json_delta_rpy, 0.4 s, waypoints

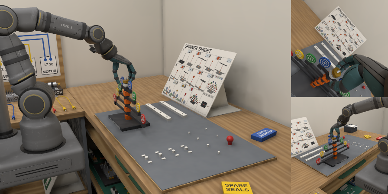R 399 104 192, 1 0 -100, 100 0 1, 36, tips 13 17 104, 22 66 106, 5 65 106. Base. Camera -6 -1045 487, 38 88 -29, 91 -41 -4

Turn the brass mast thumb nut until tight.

{"arm": {"position": {"x": 26.7, "y": -1.8, "z": -0.2}, "rotation": {"roll": -0.2, "pitch": 0.2, "yaw": -0.2}, "grip": 0.39, "thumb": {"thumb_x": 0.0, "thumb_y": 0.0, "thumb_z": 0.2}, "index": {"index_x": -1.9, "index_y": -4.3, "index_z": -0.4}, "middle": {"middle_x": 0.3, "middle_y": -4.5, "middle_z": -0.7}}, "base": {"forward": -0.1, "left": -0.1, "turn_left": 0.0}}
